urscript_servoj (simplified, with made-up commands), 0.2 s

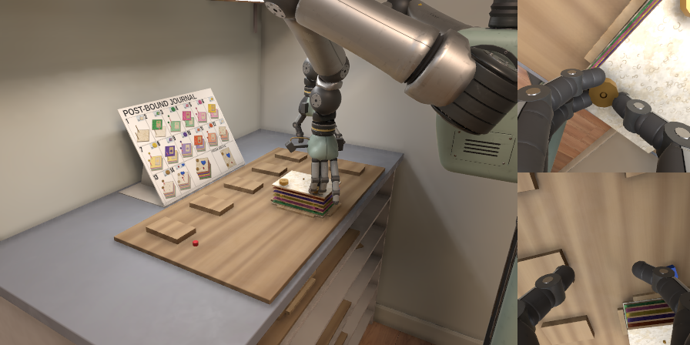R joints 120 34 -126 103 -66 19 -17, 537 -216 992, 0 0 -100, -99 13 0, 52, tips 0 -36 145, 23 103 129, 0 34 147, -23 103 129. L joints 119 12 -122 122 -54 12 -38, 398 37 953, 0 0 -100, 59 -81 0, 15, tips 0 16 144, 23 -8 145, 0 -17 146, -23 -78 145. Torso joints 749. Base. Camera 49 948 1373, 47 -80 -37, -86 -51 1
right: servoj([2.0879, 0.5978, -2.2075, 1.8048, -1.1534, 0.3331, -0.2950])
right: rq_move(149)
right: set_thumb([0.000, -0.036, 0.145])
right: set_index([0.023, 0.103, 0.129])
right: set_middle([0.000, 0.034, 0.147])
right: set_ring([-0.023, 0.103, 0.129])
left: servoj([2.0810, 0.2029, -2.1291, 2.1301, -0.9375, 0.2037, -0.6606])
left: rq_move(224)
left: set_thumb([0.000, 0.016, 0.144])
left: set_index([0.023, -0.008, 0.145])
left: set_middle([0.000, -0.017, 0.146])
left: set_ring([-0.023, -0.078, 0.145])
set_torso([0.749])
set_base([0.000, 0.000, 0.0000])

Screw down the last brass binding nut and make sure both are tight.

right: rq_move(150)
left: servoj([2.0932, 0.2092, -2.1432, 2.1423, -0.9157, 0.1970, -0.8596])
left: rq_move(254)
left: set_thumb([0.000, -0.012, 0.127])
left: set_index([0.023, 0.012, 0.135])
left: set_middle([0.000, 0.012, 0.131])
left: set_ring([-0.023, -0.077, 0.145])
